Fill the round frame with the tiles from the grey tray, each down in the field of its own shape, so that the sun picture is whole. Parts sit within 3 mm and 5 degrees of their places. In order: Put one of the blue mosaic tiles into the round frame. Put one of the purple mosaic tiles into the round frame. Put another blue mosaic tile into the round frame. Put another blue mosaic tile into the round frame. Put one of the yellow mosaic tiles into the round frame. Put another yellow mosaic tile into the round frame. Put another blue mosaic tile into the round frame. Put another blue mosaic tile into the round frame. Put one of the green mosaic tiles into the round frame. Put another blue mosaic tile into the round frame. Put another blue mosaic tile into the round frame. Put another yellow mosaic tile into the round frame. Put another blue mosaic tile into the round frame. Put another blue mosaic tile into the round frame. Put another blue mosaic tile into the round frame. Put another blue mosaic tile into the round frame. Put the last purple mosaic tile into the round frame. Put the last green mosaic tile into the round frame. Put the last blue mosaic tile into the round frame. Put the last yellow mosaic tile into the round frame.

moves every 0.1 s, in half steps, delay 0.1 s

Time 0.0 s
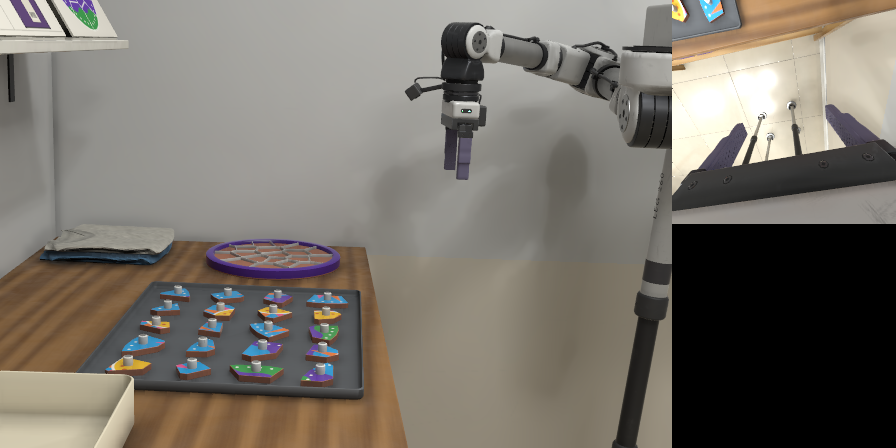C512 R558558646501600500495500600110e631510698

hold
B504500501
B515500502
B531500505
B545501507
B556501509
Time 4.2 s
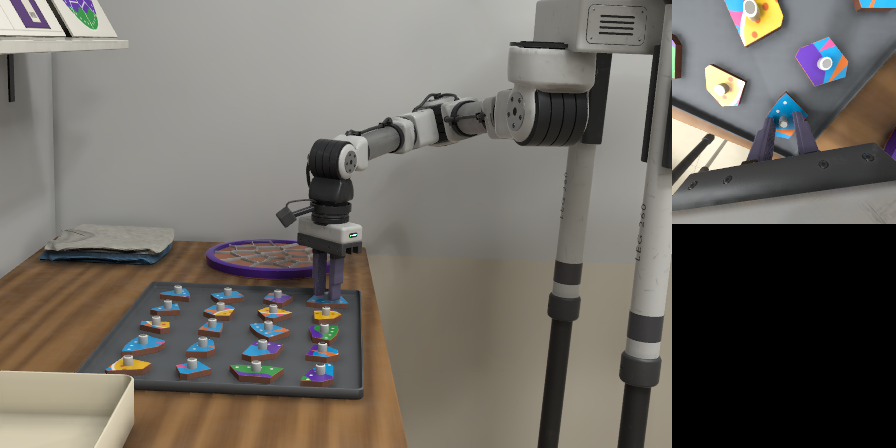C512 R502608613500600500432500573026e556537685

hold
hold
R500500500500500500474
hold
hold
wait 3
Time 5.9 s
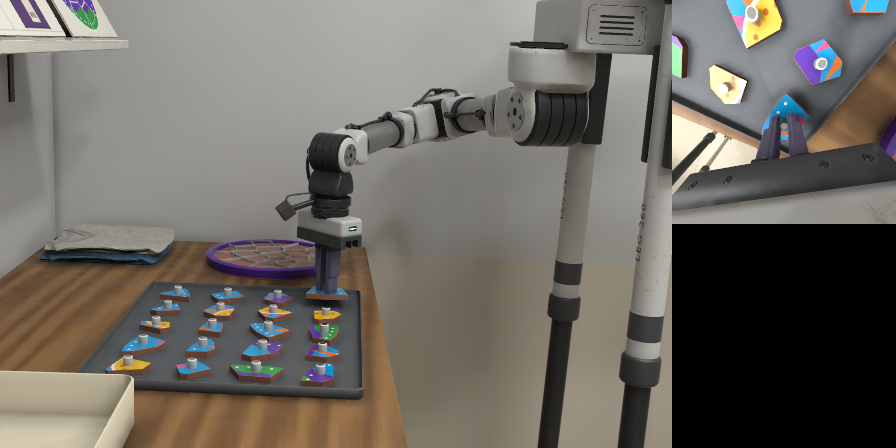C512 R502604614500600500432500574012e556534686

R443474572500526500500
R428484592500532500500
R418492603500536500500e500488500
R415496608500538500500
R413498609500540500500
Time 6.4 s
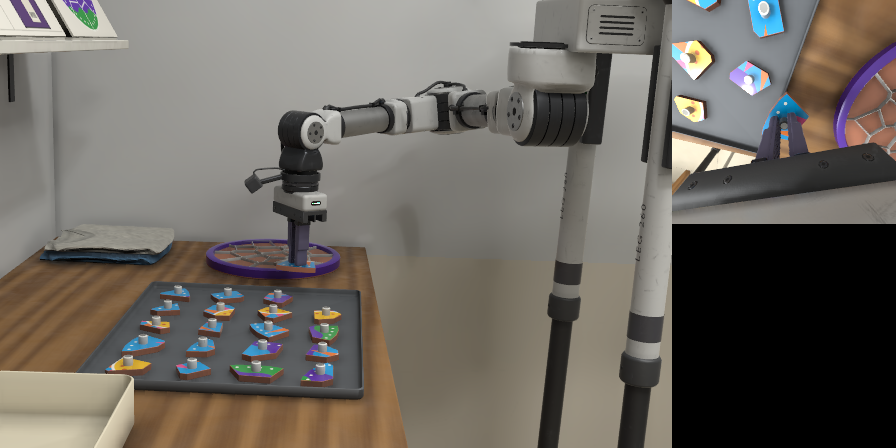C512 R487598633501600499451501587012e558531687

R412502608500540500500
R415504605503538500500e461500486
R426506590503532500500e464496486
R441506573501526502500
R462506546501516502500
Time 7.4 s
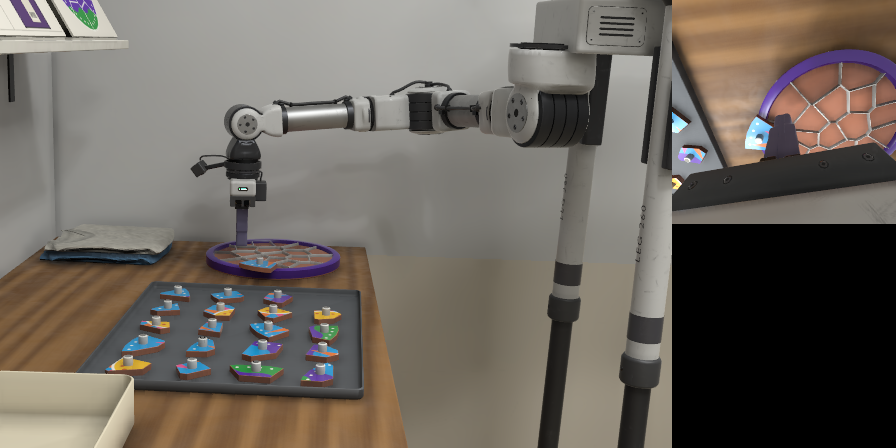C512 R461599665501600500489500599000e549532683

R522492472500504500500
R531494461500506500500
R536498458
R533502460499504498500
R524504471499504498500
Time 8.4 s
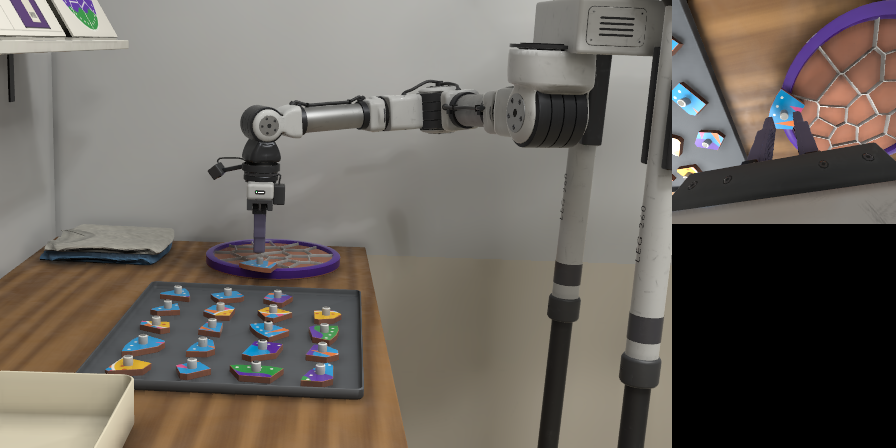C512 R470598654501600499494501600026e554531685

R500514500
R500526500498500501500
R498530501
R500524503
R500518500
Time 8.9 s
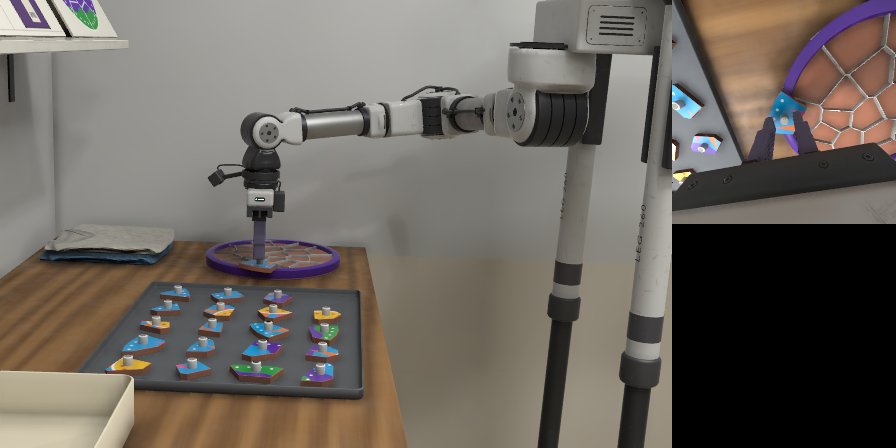C512 R470602654501600499494501600026e554534685

R500512500
R500506500
hold
R500502500500500500474
hold
hold
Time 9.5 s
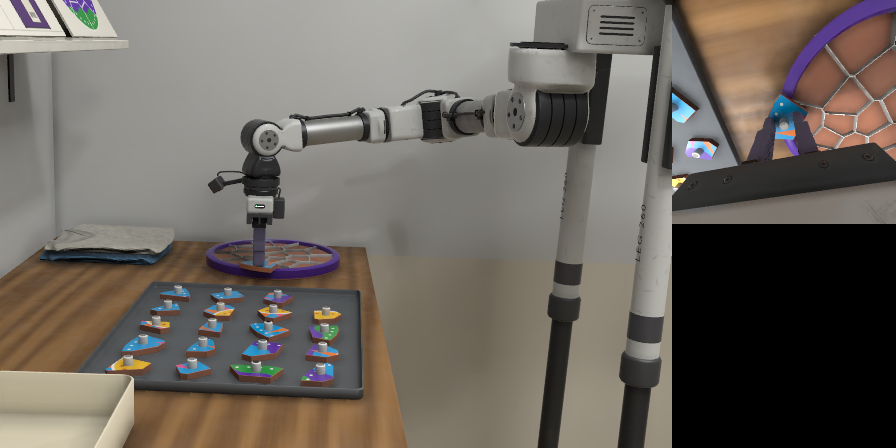C512 R470605654500600499494501600026e554536685

hold
hold
hold
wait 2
R500488500e498486501
R498474501
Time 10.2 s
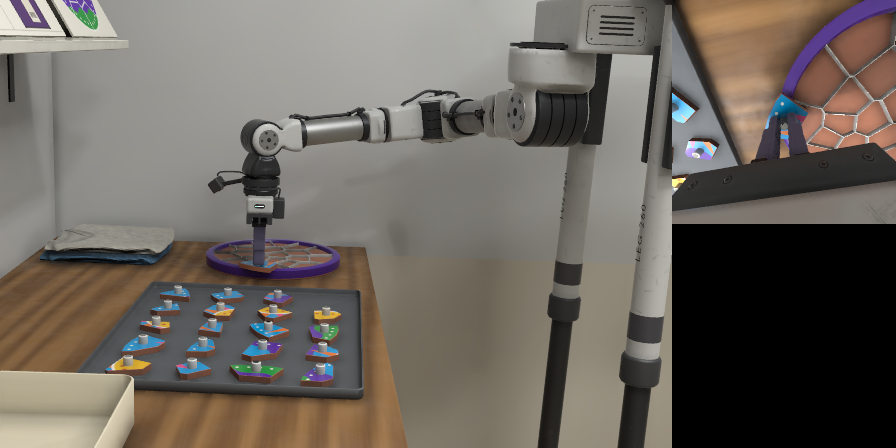C512 R470605654500600499494501600012e554536685

R495468506500504500500
R489472515500506500500
R476480532500512500500
R465488544502516499500
R460498547502518499500
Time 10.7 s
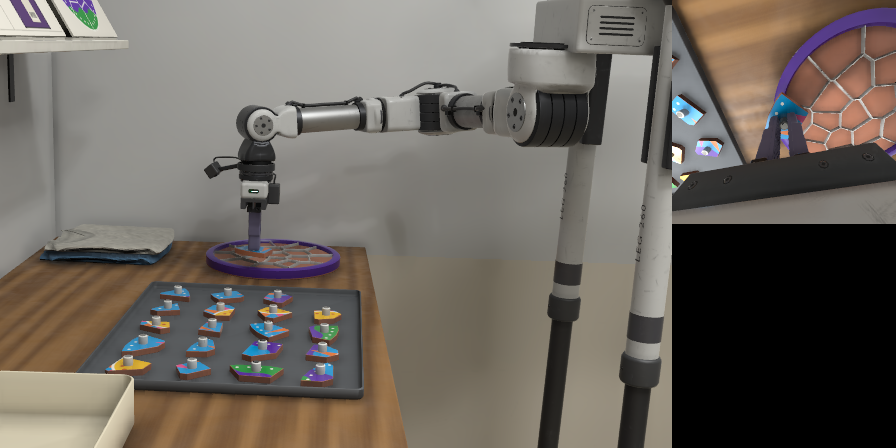C512 R467598658501600499500501600012e553532685

R465504544503516500500
R476506532501512502500
R485506520501508502500
R491504508500504500500
Re497490500
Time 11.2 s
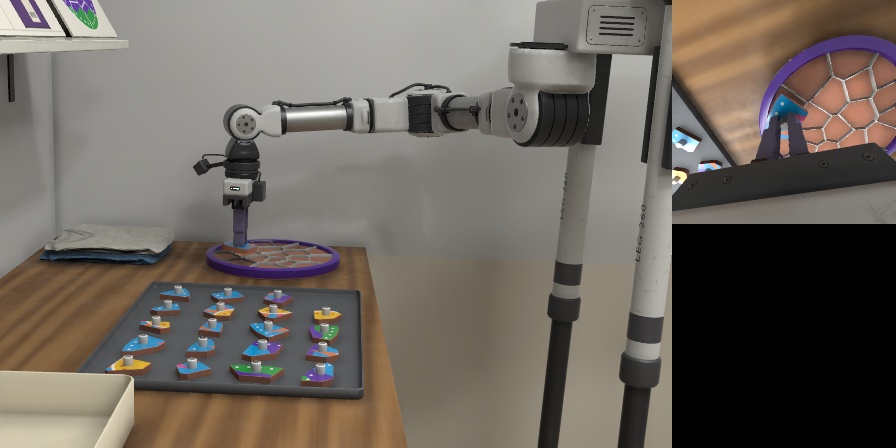C512 R460599667501600500511500599012e548533683

hold
hold
R502512499500494500500
R503526500500490500500
R503530500
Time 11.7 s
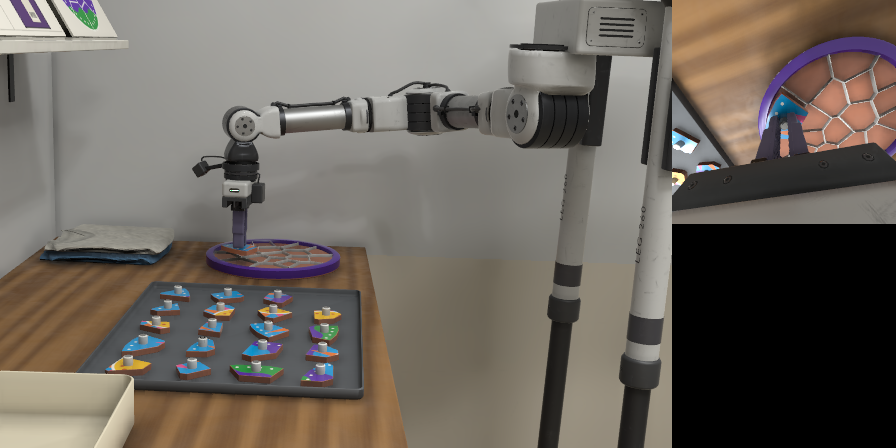C512 R460601667501600500509500600012e548532683

R501522502
R500516500
R500512500
R500510500
hold
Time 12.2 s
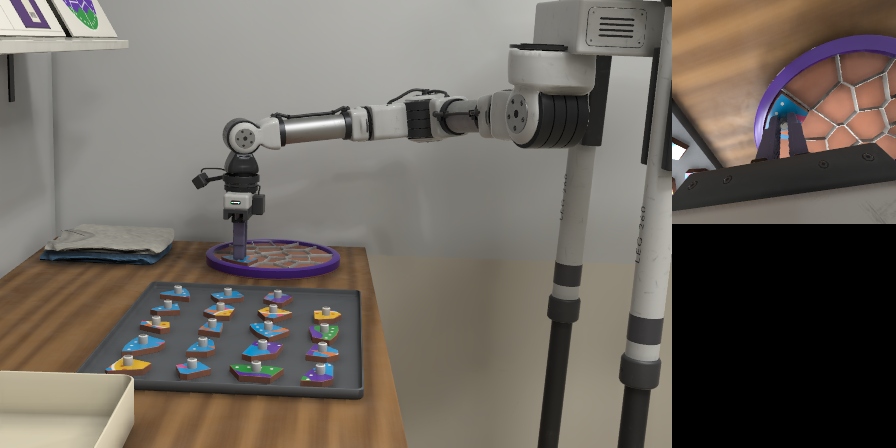C512 R460606667501600499507500600012e548535682

hold
hold
R500500500500500500514
hold
hold
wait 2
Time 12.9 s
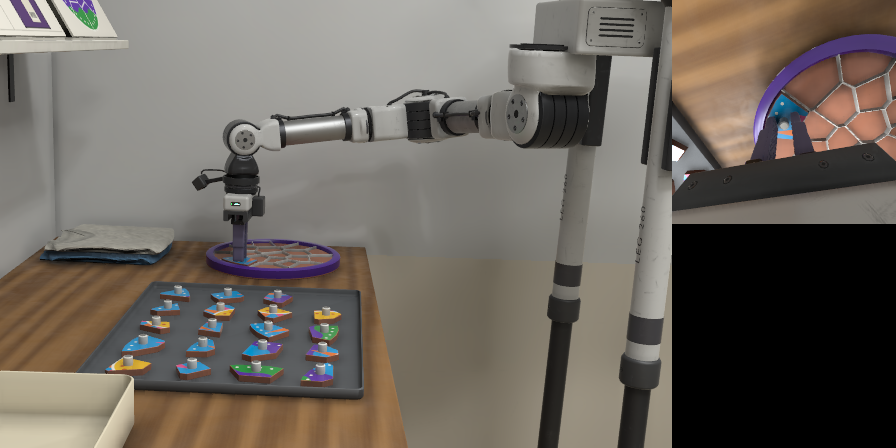C512 R460606667501600499507501600026e548536682

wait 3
R500486500
R500474497
R505468489500496500500
R510472476500490500500
R520476452500482500500
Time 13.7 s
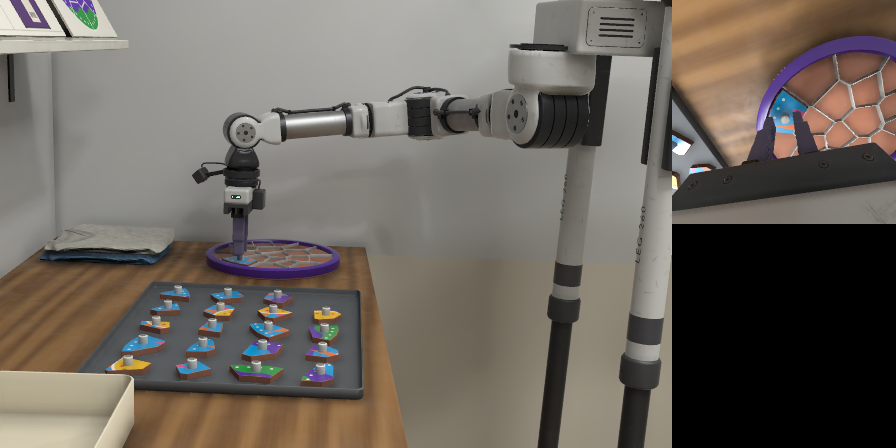C512 R460602666501600499507501600026e548534683

R529482429500476500500e508488504
R538488410500468500500e508486504
R540494399500464500500e504490502
R542500393500462500500e493498497
R544502391500462500500e485502493
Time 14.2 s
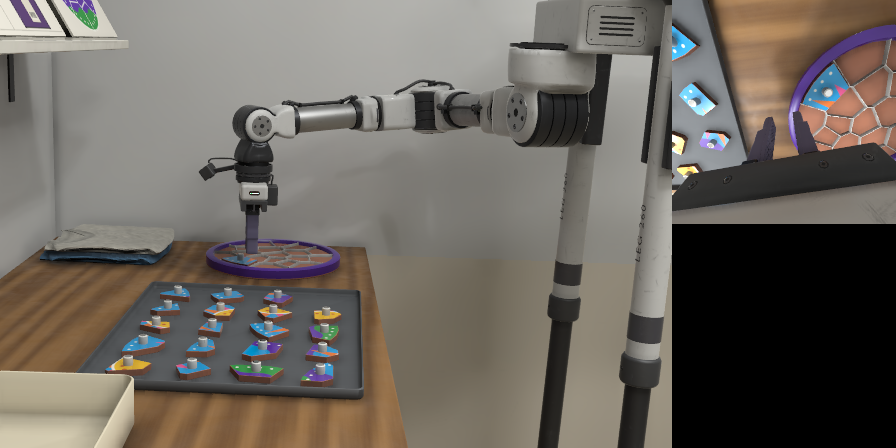C512 R468598648500600500483500599026e550531684

R544506391500462500500e482508491
R542512395499464498500e475504488
R536520409499468498500e470508485
R529522429500474500500
R520518452500482500500
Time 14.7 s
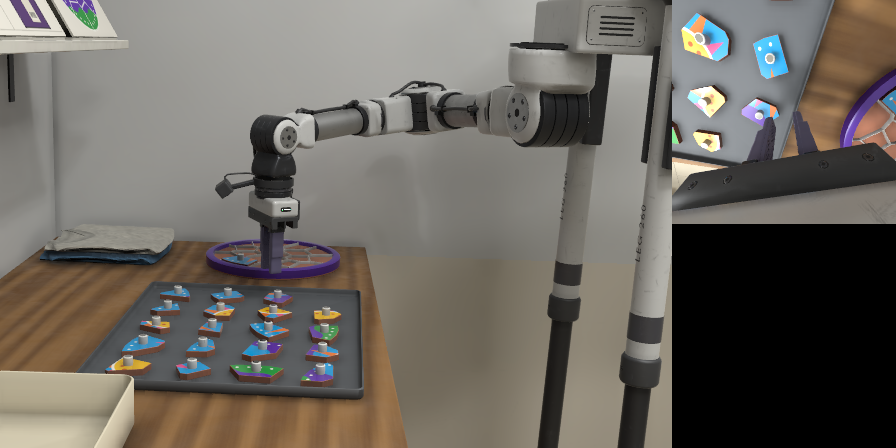C512 R478600621500600500453500588026e545532681

R513514469499490498500
hold
R502502496
R500500500
hold
R498502501
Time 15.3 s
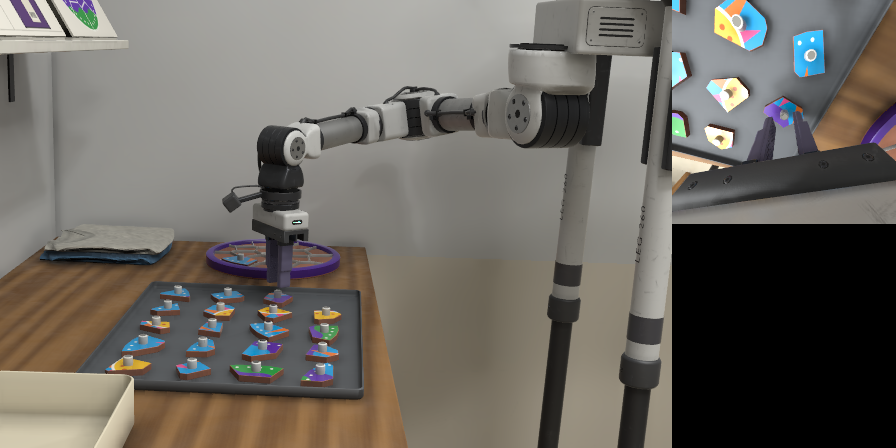C512 R481603614501600500446500584026e542534680

R500514500
R500528500
R500528500
R500520500
R500510500
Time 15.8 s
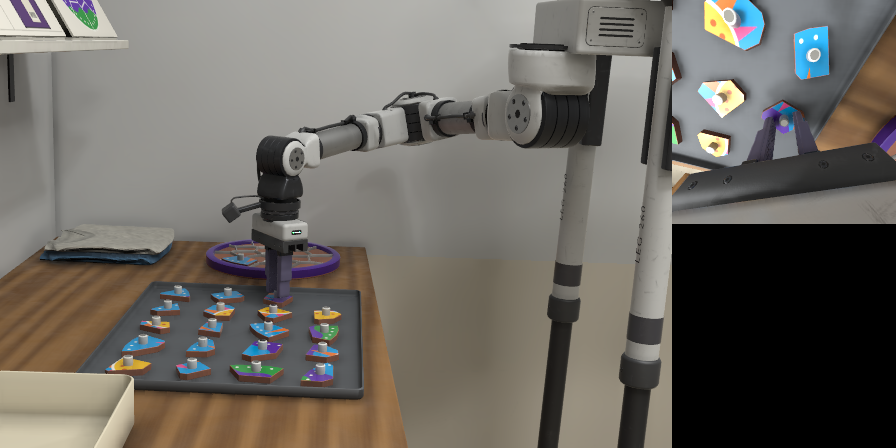C512 R481608614501600500446500584026e542537679

R500504500
hold
R500500500500500500474
hold
hold
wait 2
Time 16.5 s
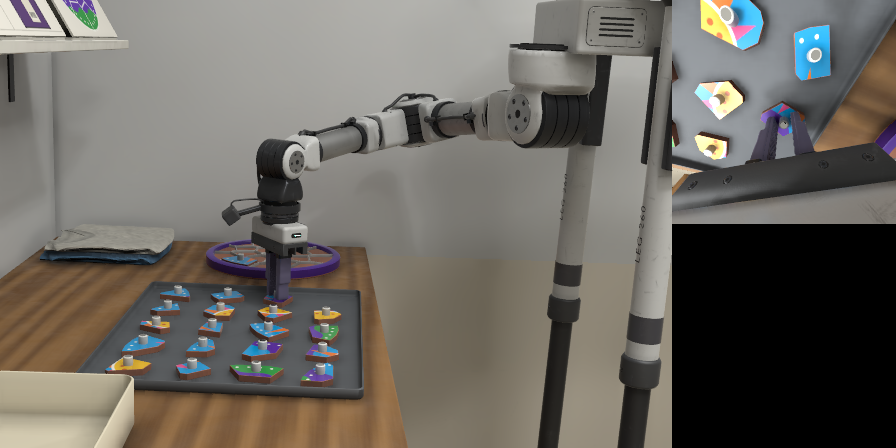C512 R481609614501600500446500584014e542537679

hold
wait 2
R500484500
R501470502
R502458513500496500500
R502458530500492500500
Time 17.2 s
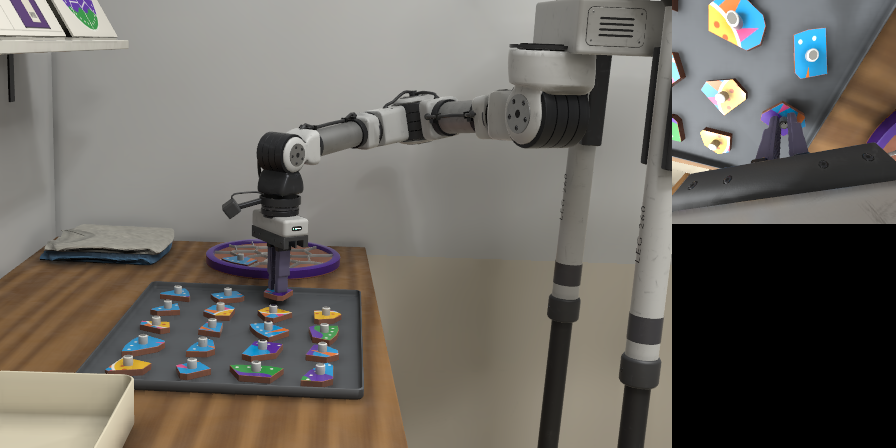C512 R482605614501600500445500584011e542536680

R504464558500484500500e540470523
R505474584500476500500e557468529
R508484609500468500500
R508492624500464500500
R508496631500462500500e572490523
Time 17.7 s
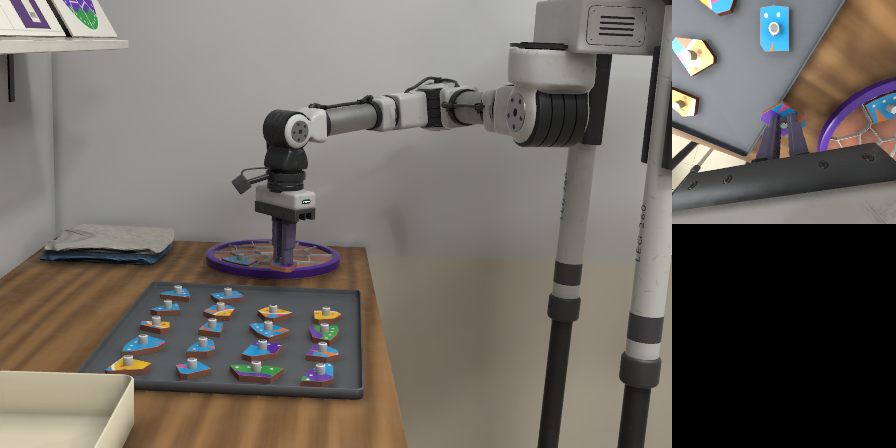C512 R483598637501600499428501569011e558529687

R508498631503462500500e567484519
R510500630503462500500e558490513
R510500630502462499500e554494511
R508500631500462500500e545492508
R509506628500464500500
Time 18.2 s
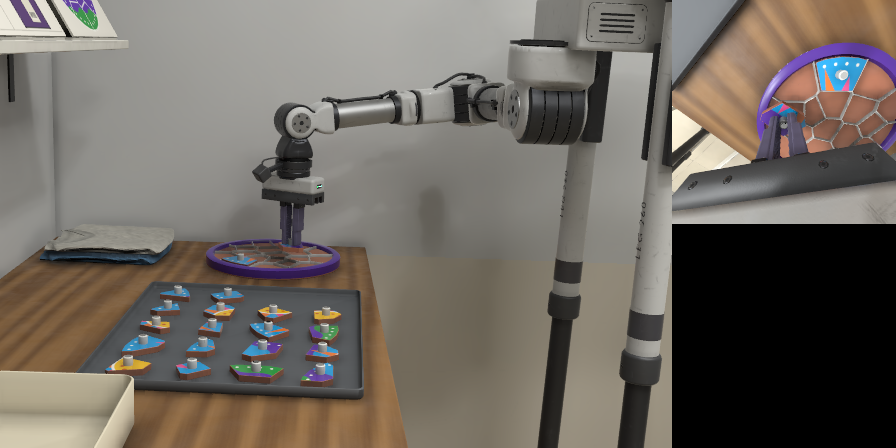C512 R485598667501600500410501544011e570527690

R506502610501468502500
R506504586501474502500
R504506558503482500500
R502504535502490499500e500496500
R500502514e497494500
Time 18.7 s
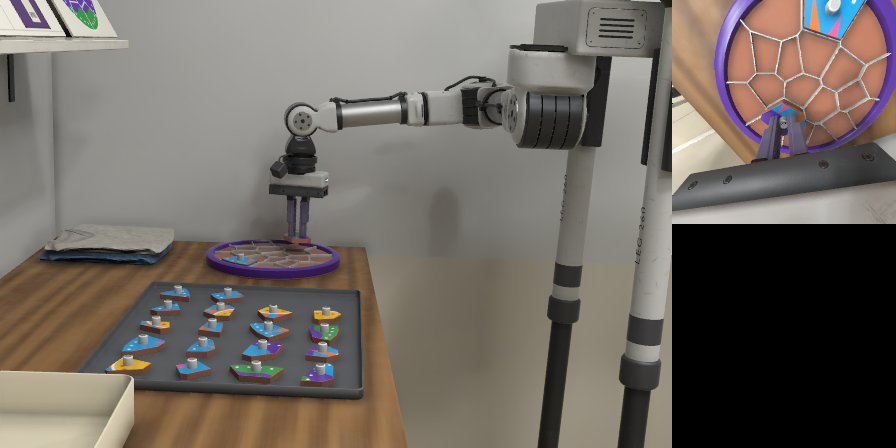C512 R487599690501600500403501522011e576528691

R501500504e500496500
Re500500500
R500500500
R500502500
R500514500
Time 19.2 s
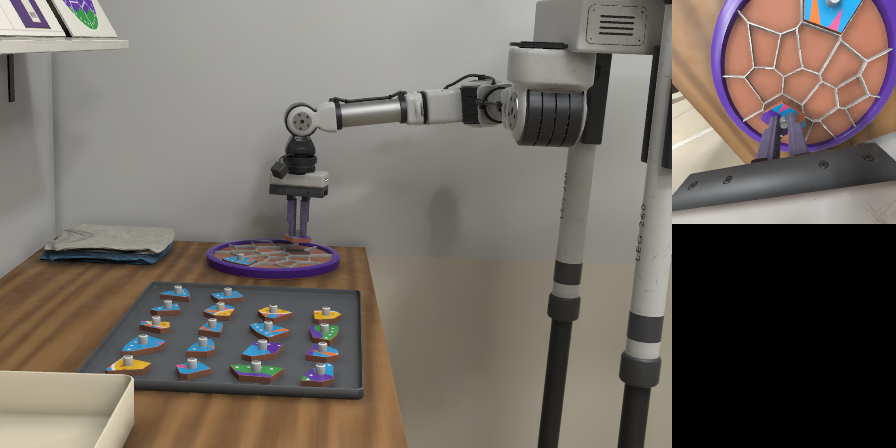C512 R487599691501600500402501522011e576528691

R500526500500498500500
R500530500
R500526500
R500518500
R500514500
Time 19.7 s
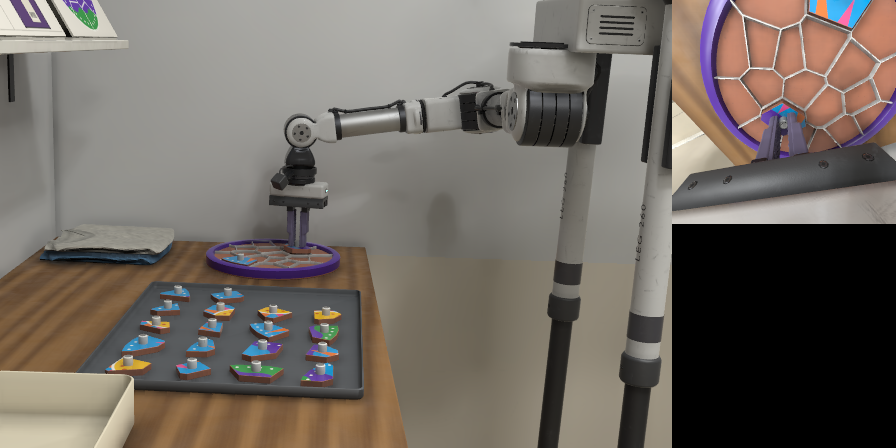C512 R487605691501600500402501521011e575531691

R500510500
hold
R500502500
hold
hold
R500502500500500500515
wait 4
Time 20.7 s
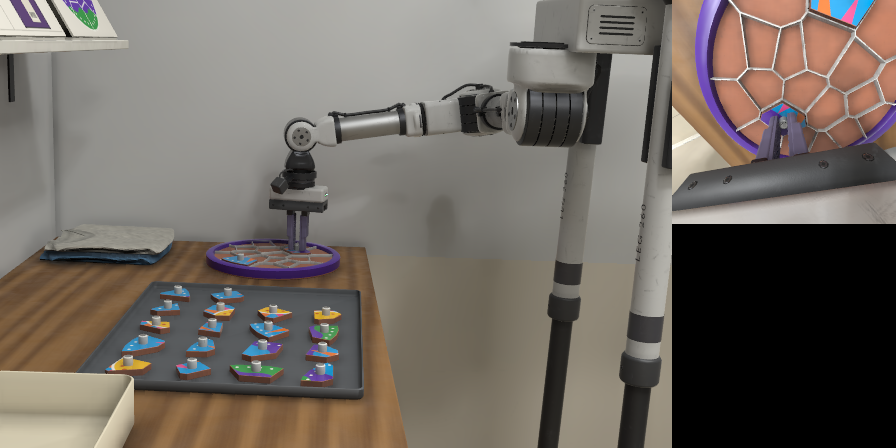C512 R487606691501600500402501521015e575532690

hold
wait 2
R500488500
R499474498
R495466489
R489470471e493480500
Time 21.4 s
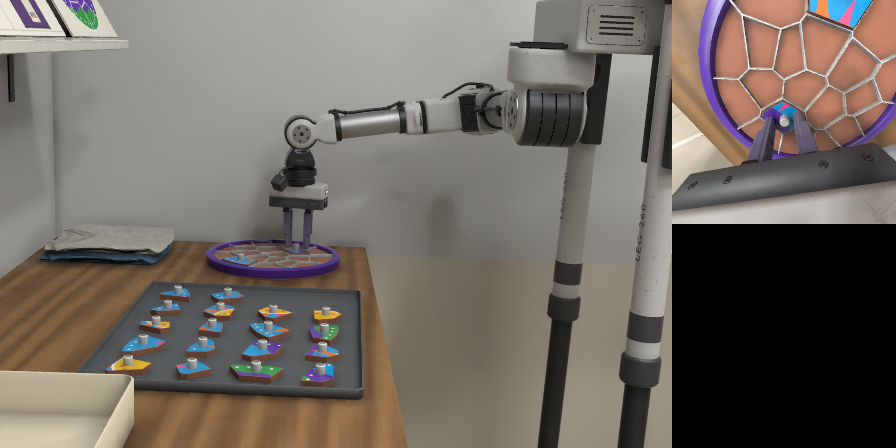C512 R487604691501600500402501521026e575531691

R479476442500498500500e482482498
R471482416e468488496
R461488391500496500500e451494493
R459494378500494500500e435498487
R456496370e430502483
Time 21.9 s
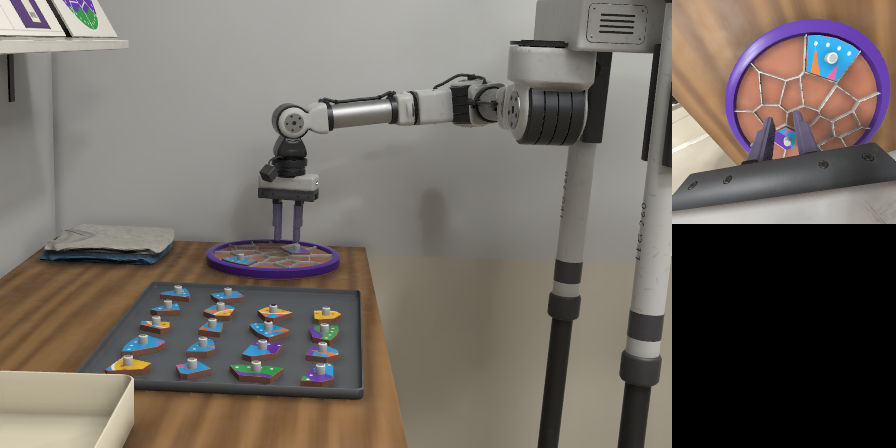C512 R481598675500600500402500520026e569528690

R454496371498496501500e424504478
R456504370498496501500e420508473
R454502371500494500500e412506464
R456506370500494500500e410510458
R456512374e410514451
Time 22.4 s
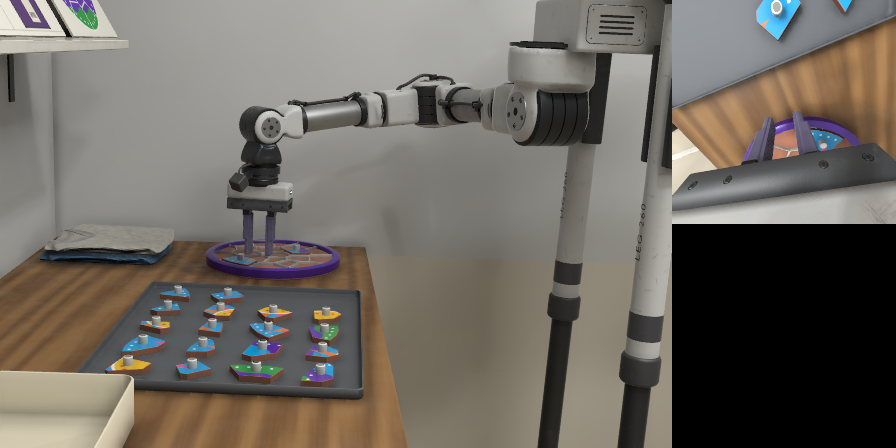C512 R469598642500600501401500515026e549528683

R462518390498496501500e424514453
R469518414e440512459
R480518443e459514470
R488514465500498500500e474506479
R494508485e489504491
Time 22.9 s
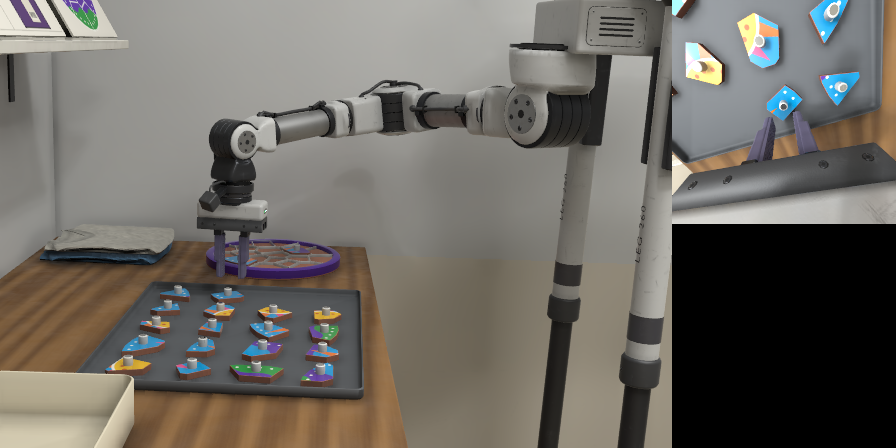C512 R461602617500600501401500512026e531532672

R498504494e499504498
Re500500500
hold
hold
R500514500
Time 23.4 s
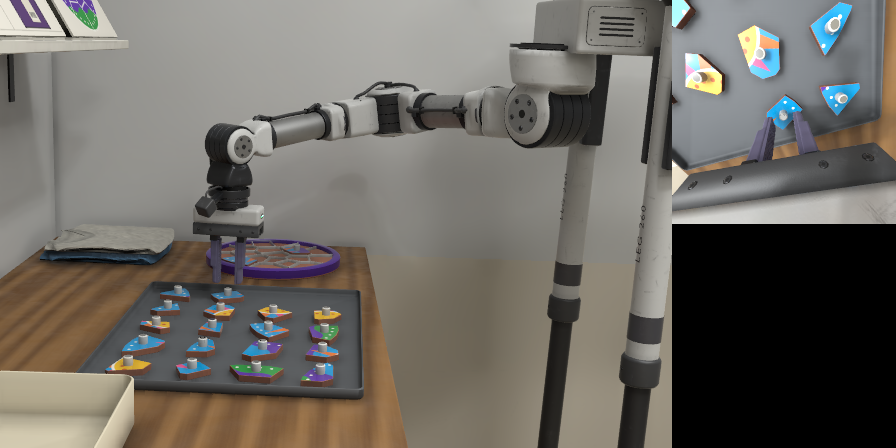C512 R460603615500600501401500512026e529532671

R500528500
R502530499
R500520500
R501510502
hold
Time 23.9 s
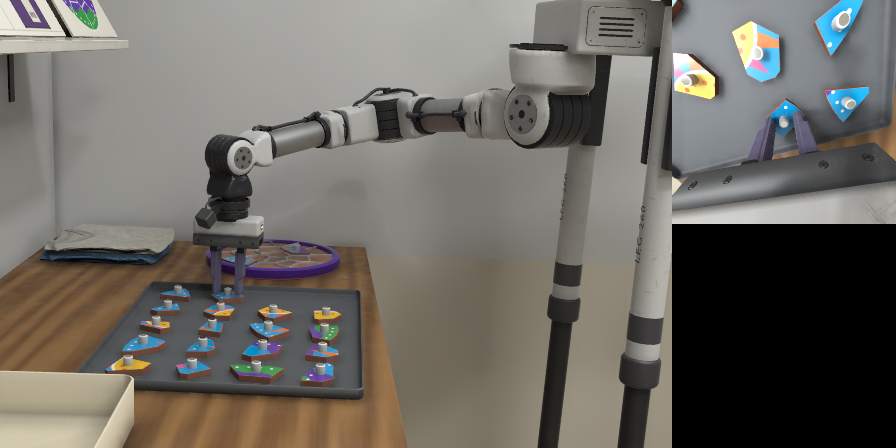C512 R460608614500600501401500511026e529535671

hold
R500500500500500500474
hold
hold
hold
hold
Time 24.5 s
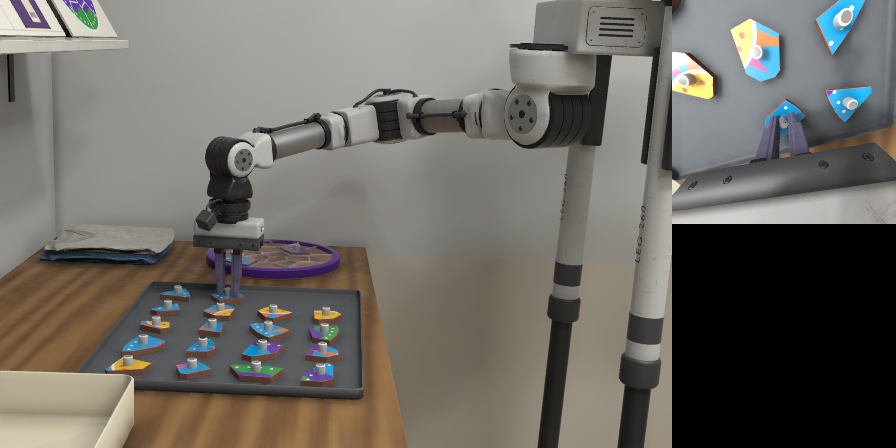C512 R460609615500600501401500511012e529535671

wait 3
R500484500
R501470502500502500500
R502458513500508500500
R502458530500516500500
R504464558500532500500e533478526
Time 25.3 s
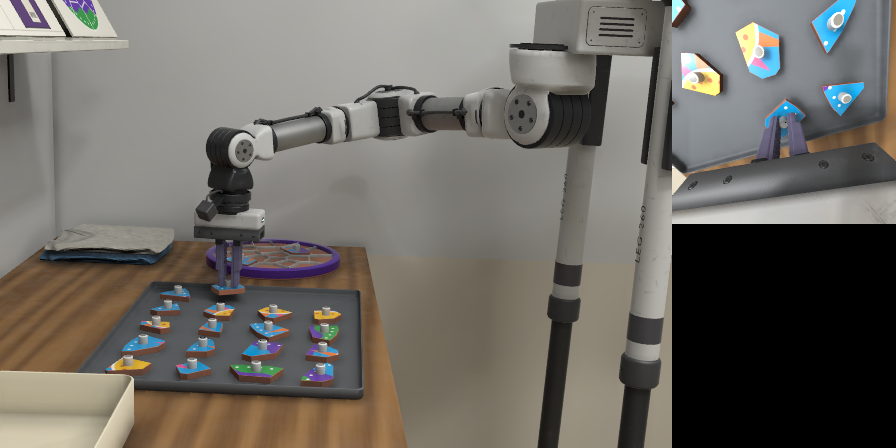C512 R460604615500600501401500514012e530533672

R509474586499548498500e544484532
R510482612500562500500e559486539
R510490627500570500500e560494537
R512496633500574500500e563498534
R512500633500574500500e559500529
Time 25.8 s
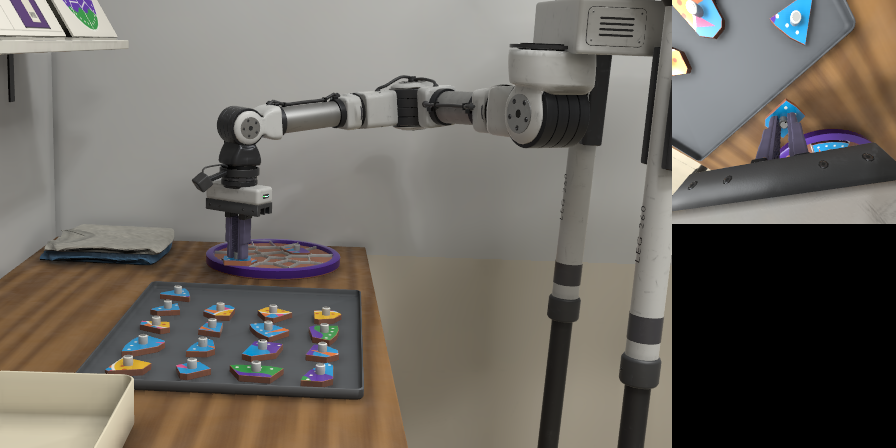C512 R462597638500600500416500555012e542529680

R512500633500574500500e553500524
R510500634500574500500e541502517
R510500634500574500500e536500514
R512502633502574499500e528502509
R512502633502574499500e519500506
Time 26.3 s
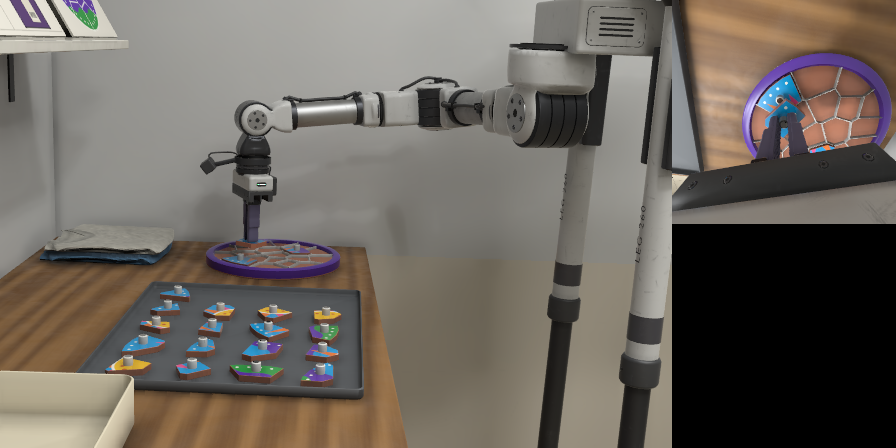C512 R465597672500600500468501595012e554530686

R513502630500572500500e512504504
R510504612501562502500e501504502
R508506589501550502500e497506500
R504506558502534499500e491502497
R504504537502520499500
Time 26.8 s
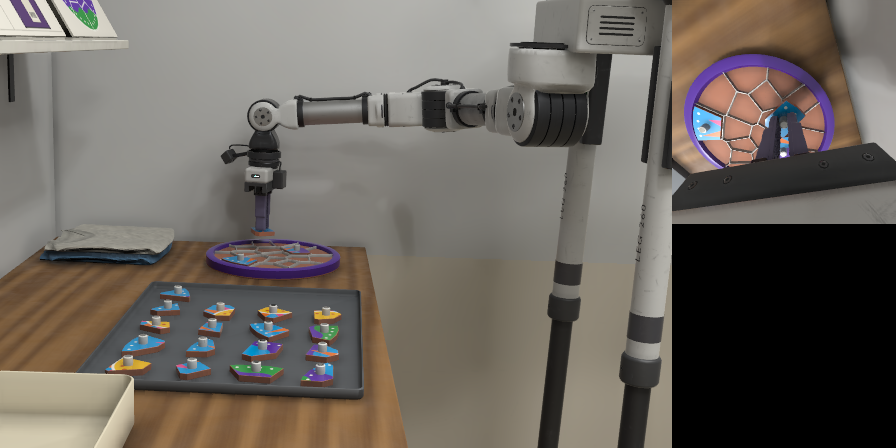C512 R468598702500600500525500597012e556531686

R501502516
R500500507501502502500
hold
hold
R499514498
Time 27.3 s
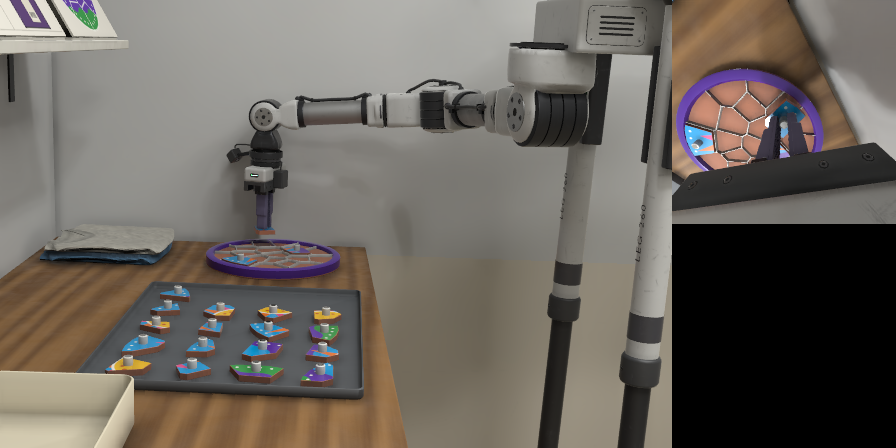C512 R468599707500600500534500594012e556531686

R499528498500502500500
R499532498
R500524500
R500516500
R500514500
